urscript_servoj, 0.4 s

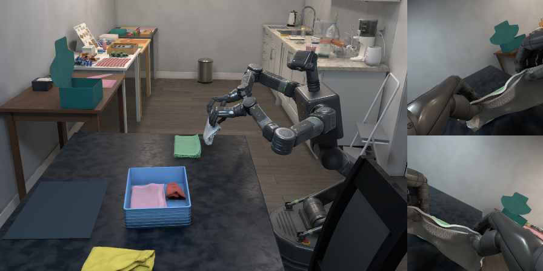R joints 122 36 -103 115 34 -63 102, 615 -48 921, 45 26 -85, 88 -1 47, 2, tips 17 43 122, 21 61 126, 4 58 126, -13 53 121, -28 54 110. L joints 96 44 -72 118 32 -69 78, 614 100 921, 45 -25 -86, -88 0 -47, 3, tips 16 -34 126, 24 -51 126, 4 -53 126, -12 -46 121, -28 -49 109. Torso joints 132. Base. Camera 728 2059 1632, -3 -93 -37, -100 2 2
servoj([2.1249, 0.6241, -1.7935, 2.0050, 0.6008, -1.1003, 1.7737]) # right
rq_move(251) # right
set_thumb([0.017, 0.043, 0.122]) # right
set_index([0.021, 0.061, 0.126]) # right
set_middle([0.004, 0.058, 0.126]) # right
set_ring([-0.013, 0.053, 0.121]) # right
set_little([-0.028, 0.054, 0.110]) # right
servoj([1.6709, 0.7763, -1.2522, 2.0596, 0.5670, -1.2097, 1.3592]) # left
rq_move(248) # left
set_thumb([0.016, -0.034, 0.126]) # left
set_index([0.024, -0.051, 0.126]) # left
set_middle([0.004, -0.053, 0.126]) # left
set_ring([-0.012, -0.046, 0.121]) # left
set_little([-0.028, -0.049, 0.109]) # left
set_torso([0.132])
set_base([0.000, 0.000, 0.0000])

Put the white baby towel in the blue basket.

servoj([2.2007, 0.4514, -1.7236, 1.8855, 0.7504, -1.1531, 1.7335]) # right
rq_move(255) # right
set_thumb([0.018, 0.060, 0.114]) # right
set_index([0.020, 0.046, 0.121]) # right
set_middle([0.004, 0.051, 0.122]) # right
servoj([1.7673, 0.9312, -1.1932, 2.0524, 0.7913, -1.1644, 1.2245]) # left
rq_move(255) # left
set_thumb([0.018, -0.066, 0.113]) # left
set_index([0.020, -0.035, 0.119]) # left
set_middle([0.005, -0.044, 0.122]) # left
set_ring([-0.012, -0.045, 0.120]) # left
set_base([0.000, 0.000, -0.0001])
